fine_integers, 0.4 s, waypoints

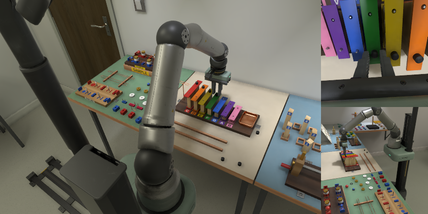R 615 41 107, 0 0 -100, 2 100 0, 19. Base. Camera -235 -284 810, 59 48 -65, 55 -83 -12
61533,4131,10746,-279,-31402,4,1909,0,0,0

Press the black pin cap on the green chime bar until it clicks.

61537,4121,11526,-274,-31396,11,1909,2,12,0
